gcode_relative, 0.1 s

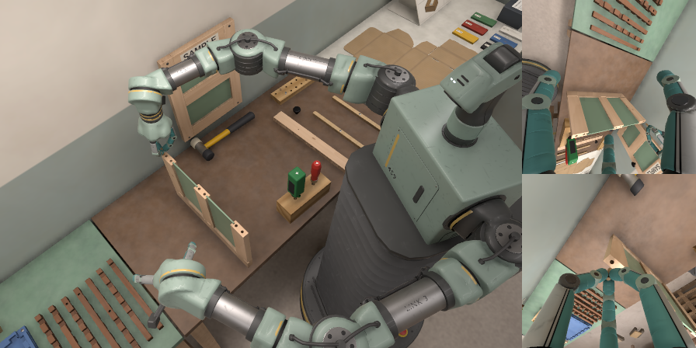R 634 -410 294, 7 -2 -100, -61 79 -6, 3, tips 0 -10 146, 8 4 146, -8 4 146. L 669 2 335, 18 -42 -89, 94 -18 28, 142, tips 0 82 147, 72 -42 146, -72 -42 146. Base. Camera 539 349 1233, -14 -52 -84, -95 31 -3

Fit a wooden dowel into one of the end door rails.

T1 G91 G1 X-0.7 Y-1.2 Z-3.3 A0.0 B0.0 C0.0 S0.0
